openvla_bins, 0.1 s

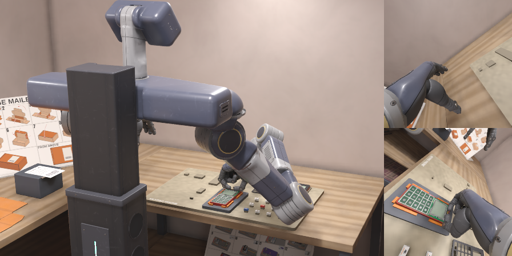R 133 208 1929, -3 96 29, -85 -18 50, 2, tips 17 34 106, 18 58 108, 7 43 69, -10 41 62, -22 40 56. L -166 41 2036, 13 86 49, -43 49 -76, 96, tips 15 12 123, 21 -106 124, 4 -106 125, -13 -107 122, -28 -104 102. Base. Camera 760, -2 -96 -28

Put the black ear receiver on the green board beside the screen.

128 128 128 128 128 128 12 128 127 128 128 129 128 128 128 128 128 128 128 128 128 128 128 128 128 128 128 128 255 128 128 128 128 128 128 128 128 128 128 128 128 128 128 128 128 128 128
